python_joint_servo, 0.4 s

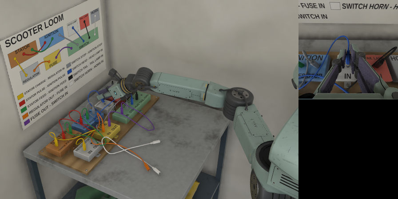R joints 52 93 -88 73 -103 38 17, 1022 -127 78, 82 15 -56, 19 -98 0, 10. Torso joints 579. Base. Camera 67 708 892, 53 -64 -56, -77 -64 -1
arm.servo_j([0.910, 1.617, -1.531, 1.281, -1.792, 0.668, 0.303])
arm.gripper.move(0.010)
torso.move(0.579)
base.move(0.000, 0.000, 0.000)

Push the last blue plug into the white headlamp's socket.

arm.servo_j([0.941, 1.620, -1.537, 1.327, -1.795, 0.682, 0.323])
arm.gripper.move(0.000)
